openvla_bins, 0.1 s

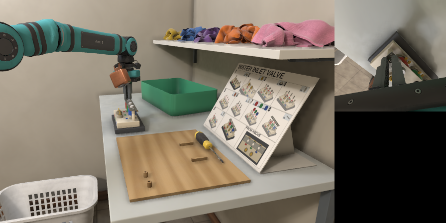R -180 -68 1191, 1 96 28, 96 7 -27, 7. Camera 376, -1 -96 -28

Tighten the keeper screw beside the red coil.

128 128 128 128 128 128 0
